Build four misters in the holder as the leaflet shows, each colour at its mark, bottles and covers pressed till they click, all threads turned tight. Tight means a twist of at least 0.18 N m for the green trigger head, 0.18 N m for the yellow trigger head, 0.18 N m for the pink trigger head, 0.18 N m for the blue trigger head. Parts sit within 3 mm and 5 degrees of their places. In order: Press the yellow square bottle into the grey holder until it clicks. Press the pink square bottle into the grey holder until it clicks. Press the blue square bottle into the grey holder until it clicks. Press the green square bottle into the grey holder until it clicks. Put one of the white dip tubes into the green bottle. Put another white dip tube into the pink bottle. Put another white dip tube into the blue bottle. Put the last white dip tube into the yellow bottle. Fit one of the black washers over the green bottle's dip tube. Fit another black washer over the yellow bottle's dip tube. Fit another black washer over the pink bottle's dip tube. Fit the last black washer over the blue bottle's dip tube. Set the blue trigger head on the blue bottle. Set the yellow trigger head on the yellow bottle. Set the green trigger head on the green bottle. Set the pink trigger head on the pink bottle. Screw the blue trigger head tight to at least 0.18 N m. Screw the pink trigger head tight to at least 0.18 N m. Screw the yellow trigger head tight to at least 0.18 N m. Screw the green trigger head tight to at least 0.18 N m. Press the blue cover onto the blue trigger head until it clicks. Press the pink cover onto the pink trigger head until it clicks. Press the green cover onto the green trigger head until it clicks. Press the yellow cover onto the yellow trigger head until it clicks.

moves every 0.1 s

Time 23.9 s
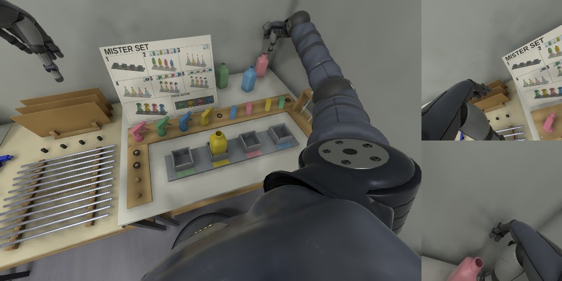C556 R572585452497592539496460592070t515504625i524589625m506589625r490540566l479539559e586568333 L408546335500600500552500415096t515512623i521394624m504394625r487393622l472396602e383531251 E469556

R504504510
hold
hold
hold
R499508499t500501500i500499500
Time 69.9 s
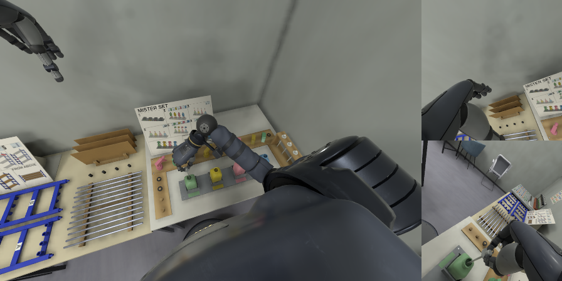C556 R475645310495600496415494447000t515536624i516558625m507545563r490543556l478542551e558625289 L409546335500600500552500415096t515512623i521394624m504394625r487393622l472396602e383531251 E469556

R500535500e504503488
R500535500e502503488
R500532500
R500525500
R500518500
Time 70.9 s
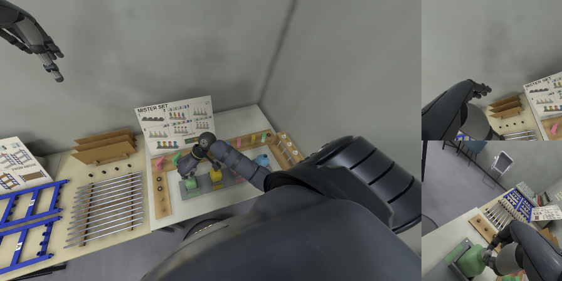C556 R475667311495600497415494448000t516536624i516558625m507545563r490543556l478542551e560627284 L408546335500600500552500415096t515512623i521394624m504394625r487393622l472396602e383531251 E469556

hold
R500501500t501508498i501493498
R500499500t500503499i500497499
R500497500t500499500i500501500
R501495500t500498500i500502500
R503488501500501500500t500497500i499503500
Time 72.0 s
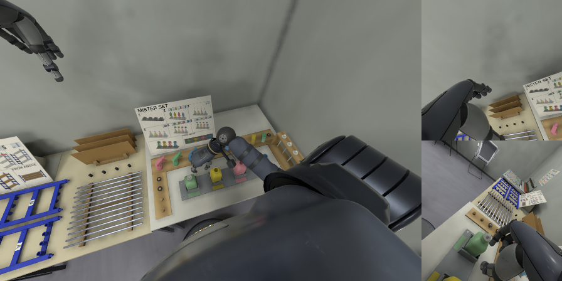C556 R492659317495600498405494470021t516522624i515572625m507544569r490541562l478540556e572625278 L408546335500600500552500415096t515512623i521394624m504394625r487393622l472396602e383531251 E469556

R546500516500518500500r499501503l500500503e532491477
R546500516500518499500m500500503r500500502l500500502e528490476
R546501516500519499500r500500502
R546501516500519500500m500500501
R546500516500519500500r500499501l500500501
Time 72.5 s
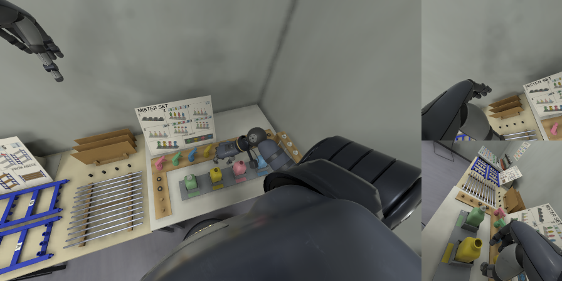C556 R517659325494600499400494505022t515521624i515573625m506543574r490541565l478540558e588619265 L409546335500600500552500415096t515512623i521394624m504394625r487393622l472396602e383531251 E469556

R546500516500518499500r500499501e513491478
R546501516500518499500
R545501516500519500500r500500501l501499501
R545501516500519499500
R546500516501519499500
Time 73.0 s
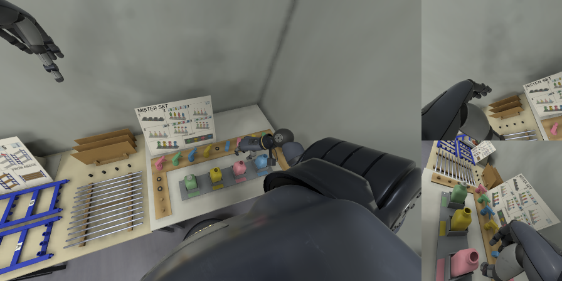C556 R542659334495600501408495539022t515521624i515573625m506543574r490540566l479539560e594615254 L408546335500600500552500415096t515512623i521394624m504394625r487393622l472396602e383531251 E469556

R546500517501519499500e501497487
R546500516500518499500e499499491
R546501516500518500500
R546501516500519500500
R545500516500519499500
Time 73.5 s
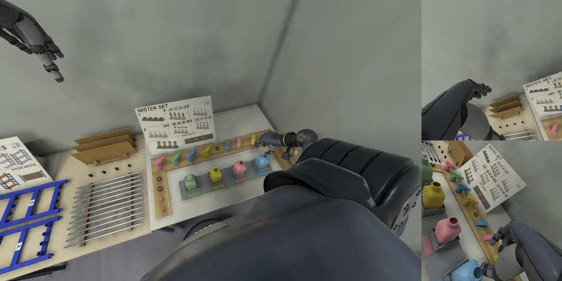C556 R568660343495600503428494569022t515521624i515573625m506543574r490540566l479539560e594613249 L408546335500600500552500415096t515512623i521394624m504394625r487393622l472396602e383531251 E469556

R545500516500519499500
R546500516500519499500
R546500517500519499500
R546500517500518499500
R545500516501518500500e499503510
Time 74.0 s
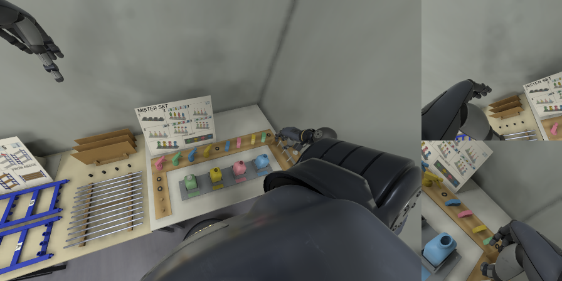C556 R593660352497600504456495590022t515521624i515573625m506543574r490540566l479539560e596613252 L408546335500600500552500415096t515512623i521394624m504394625r487393622l472396602e383531251 E469556

R544501516501518500500
R542504514500517499500
R532506511500513499500
R520508507500509499500
R509506503
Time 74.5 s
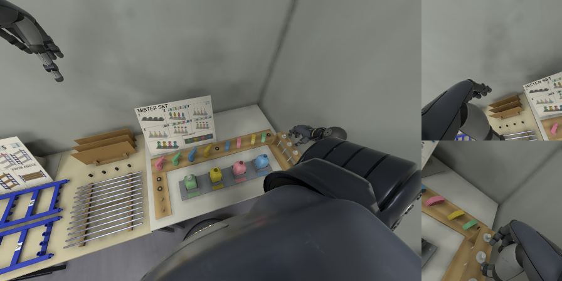C556 R610662358499600505479495598022t515521624i515573625m506543574r490540566l479539560e595614257 L408546335500600500552500415096t515512623i521394624m504394625r487393622l472396602e383531251 E469556

hold
hold
hold
R500506500500501500500t500504500i500496500
R500512500t500505500i500495500
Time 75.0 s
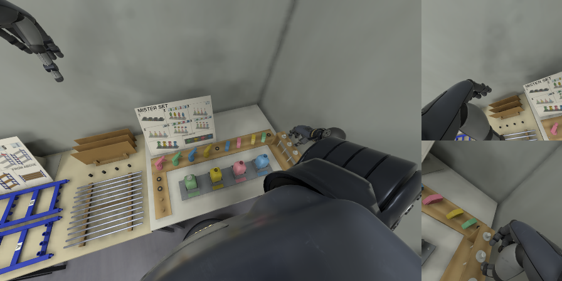C556 R611664359499600505480495598020t515523624i515571625m506543574r490540566l479539560e595614258 L408546335500600500552500415096t515512623i521394624m504394625r487393622l472396602e383531251 E469556

R499515500500500500500t500505500i500495500
R499513499t500505500i500495500
R499508499t500504500i500495500
Rt500504500i500495500
Rt500504500i500495500
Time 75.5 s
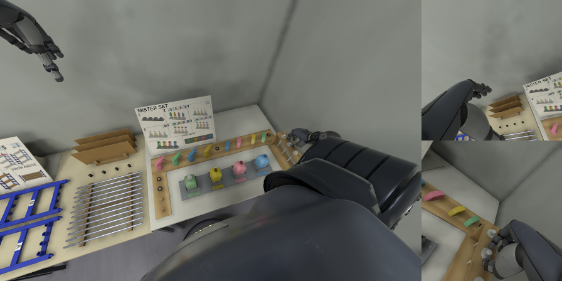C556 R610669358499600505480495598009t515530624i516563626m506543574r490540566l479539560e594615258 L408546335500600500552500415096t515512623i521394624m504394625r487393622l472396602e383531251 E469556

Rt500504500i500495500
Rt500504500i500494500
Rt500505500i501494500
Rt500505500i501494500
Rt500501499i500497499
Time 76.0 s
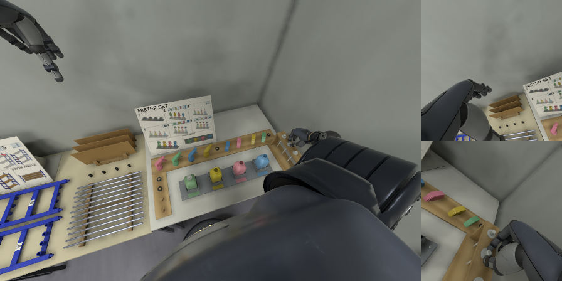C556 R610669358499600505480495598002t515534625i516558627m506543574r490540566l479539560e594615258 L409546335500600500552500415096t515512623i521394624m504394625r487393622l472396602e383531251 E469556

Rt501505498i501493497m500500499r500500499l500500499
Rt501510497i502489496m500500497r500500497l500500497
Rt501512496i502488496l501500497
Rm500500497r500500497
R500498500m500500497r500500497l501501497
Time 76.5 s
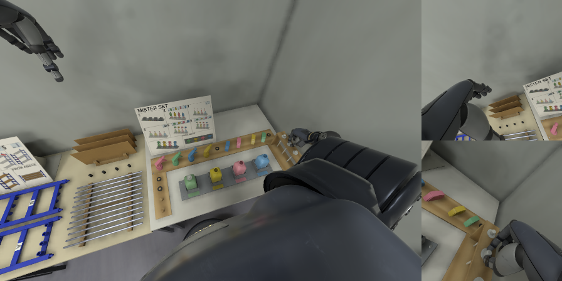C556 R610669358499600505480495598000t515535624i516556626m506544570r490540563l479539557e594615258 L408546335500600500552500415096t515512623i521394624m504394625r487393622l472396602e383531251 E469556

R500489500t501511497m500500497
R500477500m500500497r500500497l500500498
R500464500m500500497r500500497l500500498
R500455499
R500449500m500500497r500501497l500501498
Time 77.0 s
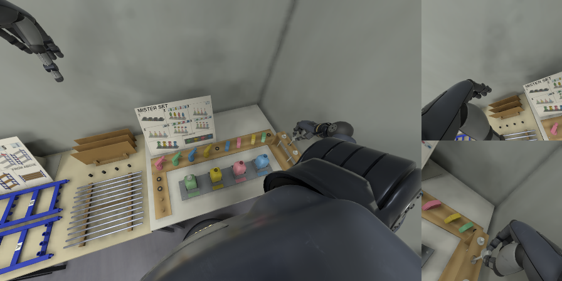C556 R610651358499600505480495598000t515535624i516556626m506544566r491540559l479540553e598612257 L408546335500600500552500415096t515512623i521394624m504394625r487393622l472396602e383531251 E469556

R498448499e513489502
R491452496500497500500e511491501
R481458493500493500500m500501498r499501499l500501499e510491499
R468473487499488500500e505494494
R458488483499485500500
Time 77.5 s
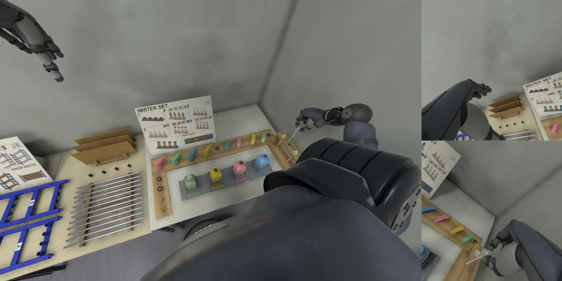C556 R600631354499600505467495594001t515535624i516556626m506545563r490542557l478541551e603607256 L409546335500600500552500415096t515512623i521394624m504394625r487393622l472396602e383531251 E469556

R452498480500483501500t502512497r500502499l500501499
R451502480500483501500
R451504481500483501500
R451504481500483500500
R452504480500482500500
